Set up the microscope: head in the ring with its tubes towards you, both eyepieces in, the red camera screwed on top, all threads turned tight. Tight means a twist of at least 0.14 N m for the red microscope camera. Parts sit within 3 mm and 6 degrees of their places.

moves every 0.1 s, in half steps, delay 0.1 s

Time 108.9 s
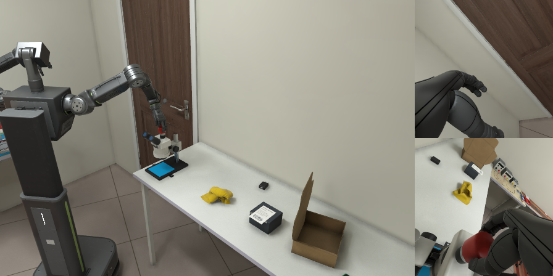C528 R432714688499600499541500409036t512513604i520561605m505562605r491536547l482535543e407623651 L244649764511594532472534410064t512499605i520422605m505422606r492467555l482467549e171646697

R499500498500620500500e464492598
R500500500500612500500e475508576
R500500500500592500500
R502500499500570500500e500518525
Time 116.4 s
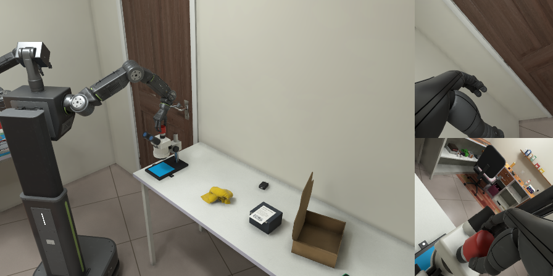C528 R431714688499600500448500415036t512514604i521563605m505563605r492534548l482535544e401623671 L244649764511594532472534410064t512499605i520422605m505422606r492467555l482467549e171646697

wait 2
R500498498500496500500t503520496i498490498m500491498r500501500l500500499
R500498498500488500500t501507499i499497499m500497499l500500499
R499498498500470500500t500499500i500501500m500501500r500499500l500500501
R499498498502446500500t500499500r500499500l500500501e483480512
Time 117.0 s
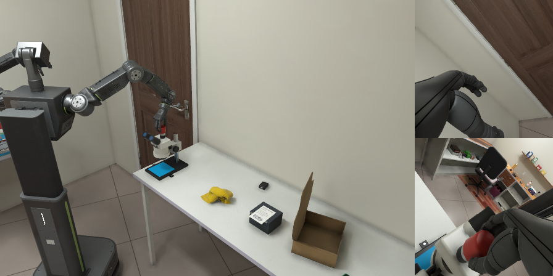C528 R432714688499600500452500412038t512514604i520564605m505564605r492535548l482535543e401623671 L244649764511594532472534410064t512499605i520422605m505422606r492467555l482467549e171646697

R499498498502416500500t500498500i500501500m500501500
R499498498502392500500t499498500i500502500m500502500
R499496498500376500500t499494500i500505500m500506500r500500501l500500501e480458481
R497496497500372500500t500494500i500506500m500506500r500499502l501498502e501466443
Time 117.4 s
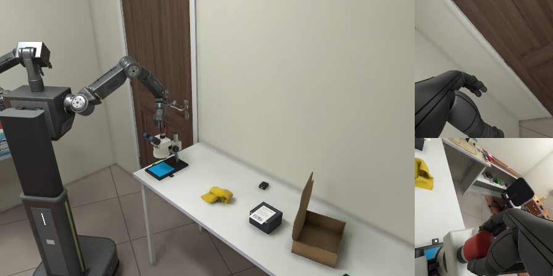C528 R432715688499600500500500400043t512511605i520566605m505567605r492534548l481535544e398618673 L245649764511594532472534410064t512499605i520422605m505422606r492467555l482467549e171646697

R497498497502370500500t501497500m500503500r500501504l500499502e518478416
R498500500502370500500r500500504l501498503e526488399
R500500500502370499500r500499503e519490406
R500500502502370499500t500501500r500500502l501499502e512490406
